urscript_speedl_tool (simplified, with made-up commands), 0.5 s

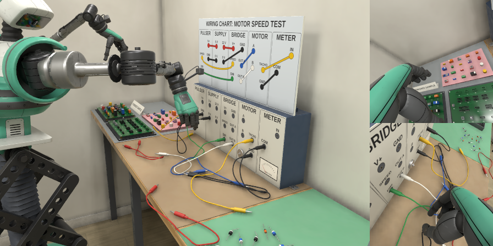R 27 383 1152, 10 93 34, 38 28 -88, 8, tips 15 30 124, 15 63 125, 7 44 74, -10 40 66, -22 39 59. L -321 157 1488, 0 100 0, -70 0 -71, 96, tips 15 12 123, 21 -106 124, 4 -106 125, -13 -107 122, -28 -104 102. Base. Camera 510, 0 31 95, 100 1 0

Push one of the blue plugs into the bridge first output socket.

right: speedl(in_tool([-0.085, 0.191, -0.001, -0.45, -0.04, 0.51]), a=5)
right: rq_move(235)
right: set_thumb([0.000, 0.000, 0.000])
right: set_index([0.000, 0.000, 0.000])
right: set_middle([0.000, 0.000, 0.000])
right: set_ring([0.000, 0.000, 0.000])
right: set_little([0.000, 0.000, 0.000])
left: speedl(in_tool([0.000, 0.000, 0.000, 0.00, 0.00, 0.00]), a=5)
left: rq_move(0)
left: set_thumb([0.000, 0.000, 0.000])
left: set_index([0.000, 0.000, 0.000])
left: set_middle([0.000, 0.000, 0.000])
left: set_ring([0.000, 0.000, 0.000])
left: set_little([0.000, 0.000, 0.000])
set_base([0.000, 0.000, 0.000])
